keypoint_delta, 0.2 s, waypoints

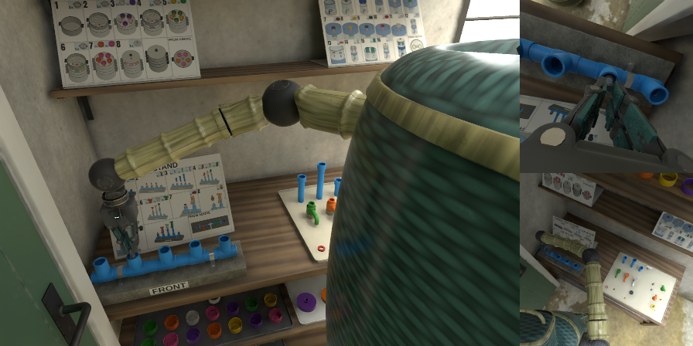R -399 575 640, -1 100 1, -97 -1 -23, 11. Base. Camera 722, -2 48 88, 100 4 0

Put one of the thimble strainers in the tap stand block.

R500510500488500497511500503 B500500500
